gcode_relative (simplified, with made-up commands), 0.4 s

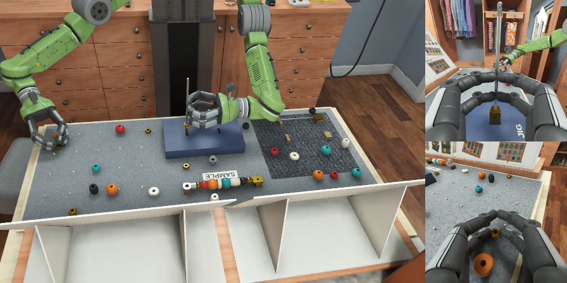R 512 -429 36, 77 44 -46, 50 -87 0, 0, tips 18 -5 146, 18 8 146, -18 14 146, -18 -17 147. L 517 -54 135, 0 -100 2, -100 0 0, 0, tips 18 8 130, 18 -7 130, -18 -8 130, -18 8 131. Base. Camera 1249 -132 757, -69 16 -71, 16 99 6

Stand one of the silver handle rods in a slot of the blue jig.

T1 G91 G1 X0.0 Y0.0 Z0.0 A0.0 B0.0 C0.0 S0.5
T2 G91 G1 X-0.1 Y0.0 Z-7.4
